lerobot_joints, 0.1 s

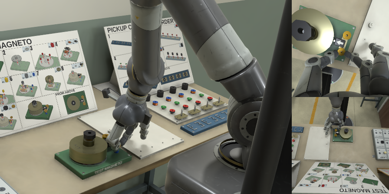R joints -35 36 -45 134 79 29 -15, 506 -39 48, 26 0 -96, 25 -97 7, 16, tips 0 -18 174, 30 94 176, 0 21 177, -30 99 175. Torso joints 788. Camera -412 871 778, 62 -68 -40, -70 -71 11
{"j1.pos": -35.2, "j2.pos": 36.4, "j3.pos": -45.0, "j4.pos": 133.9, "j5.pos": 78.6, "j6.pos": 28.8, "j7.pos": -14.5, "grip.pos": 10, "thumb_x.pos": 0.0, "thumb_y.pos": -17.6, "thumb_z.pos": 174.4, "index_x.pos": 30.3, "index_y.pos": 94.0, "index_z.pos": 176.2, "middle_x.pos": 0.0, "middle_y.pos": 21.3, "middle_z.pos": 176.8, "ring_x.pos": -30.3, "ring_y.pos": 99.3, "ring_z.pos": 174.9, "t1.pos": 788.1}

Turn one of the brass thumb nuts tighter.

{"j1.pos": -35.4, "j2.pos": 36.5, "j3.pos": -45.1, "j4.pos": 133.3, "j5.pos": 78.9, "j6.pos": 28.8, "j7.pos": -13.6, "grip.pos": 12, "thumb_x.pos": 0.0, "thumb_y.pos": -18.9, "thumb_z.pos": 174.1, "index_x.pos": 30.3, "index_y.pos": 94.1, "index_z.pos": 176.1, "middle_x.pos": 0.0, "middle_y.pos": 22.3, "middle_z.pos": 176.8, "ring_x.pos": -30.3, "ring_y.pos": 99.0, "ring_z.pos": 175.1, "t1.pos": 788.1}
